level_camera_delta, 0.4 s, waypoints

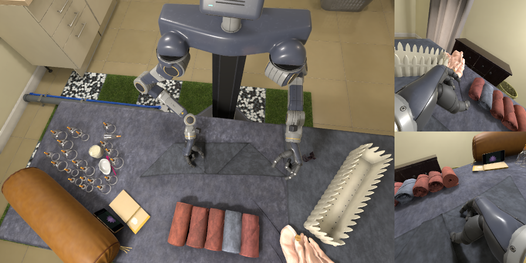R -73 1120 307, 53 67 -53, -71 0 -70, 38, tips 15 10 125, 15 83 126, 6 44 74, -10 40 66, -21 39 60. L 299 918 200, -65 50 -57, -66 0 75, 36, tips 15 -11 124, 15 -82 125, 6 -44 74, -10 -40 66, -22 -39 60. Camera 1135, -6 92 40, 100 7 0

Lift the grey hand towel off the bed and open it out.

R500504500500500500492t500507500i500493500m500500498r500500498l500500499 L500500501500500500499t500500500i501500500m500500500r500500500l500500500
